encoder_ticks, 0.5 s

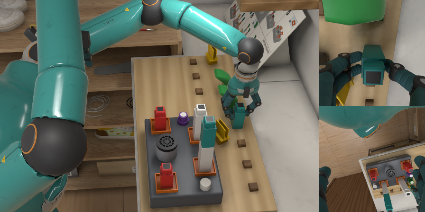R joints 153 37 -58 95 139 -106 18, 216 44 401, 0 0 -100, 0 100 0, 126, tips 0 -75 146, 12 74 147, -12 74 147. L joints 112 68 -95 72 -73 81 37, 597 332 71, 0 1 -100, 98 21 0, 29, tips 0 24 145, 12 -22 147, -12 -21 147. Torso joints 431. Base. Camera 495 -622 1030, -10 70 -71, 99 14 0
3792,2469,1383,3125,3633,842,2250,126,0,-75,146,12,74,147,-12,74,147,3319,2818,967,2864,1213,2966,2474,29,0,24,145,12,-22,147,-12,-21,147,431,0,0,2048

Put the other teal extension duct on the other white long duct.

3792,2469,1383,3126,3633,842,2250,126,0,-75,146,12,74,147,-12,74,147,3342,2824,975,2859,1218,2997,2471,12,0,3,137,12,-5,141,-12,-5,141,431,0,0,2048
